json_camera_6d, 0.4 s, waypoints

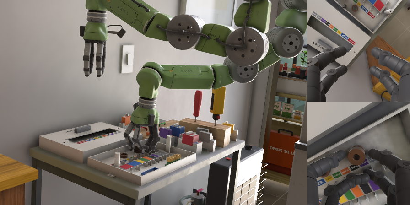R -43 156 1411, -13 96 25, 88 0 47, 35, tips 18 -28 146, 18 23 147, -18 15 145, -18 10 131. L -184 -98 1288, -8 97 21, 0 21 -98, 39, tips 18 27 146, 18 -28 147, -18 -28 147, -18 28 147. Base. Camera 1313, 8 -98 -21
{"right": {"position": [-0.043, 0.156, 1.411], "rotation": [-0.447, -0.284, 0.848, 0.885, 0.001, 0.466], "gripper": 0.035, "thumb": [0.018, -0.028, 0.146], "index": [0.018, 0.023, 0.147], "middle": [-0.018, 0.015, 0.145], "ring": [-0.018, 0.010, 0.131]}, "left": {"position": [-0.184, -0.098, 1.288], "rotation": [0.997, 0.074, 0.020, 0.004, 0.211, -0.977], "gripper": 0.039, "thumb": [0.018, 0.027, 0.146], "index": [0.018, -0.028, 0.147], "middle": [-0.018, -0.028, 0.147], "ring": [-0.018, 0.028, 0.147]}, "base": [0.000, 0.000, 0.000]}

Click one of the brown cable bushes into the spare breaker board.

{"right": {"position": [-0.043, 0.138, 1.405], "rotation": [-0.447, -0.284, 0.848, 0.884, 0.001, 0.467], "gripper": 0.035, "thumb": [0.018, -0.028, 0.146], "index": [0.018, 0.024, 0.146], "middle": [-0.018, -0.015, 0.127], "ring": [-0.018, 0.014, 0.132]}, "left": {"position": [-0.184, -0.098, 1.288], "rotation": [0.997, 0.074, 0.020, 0.004, 0.211, -0.977], "gripper": 0.038, "thumb": [0.018, 0.026, 0.146], "index": [0.018, -0.027, 0.146], "middle": [-0.018, -0.027, 0.146], "ring": [-0.018, 0.027, 0.146]}, "base": [0.000, 0.000, 0.000]}
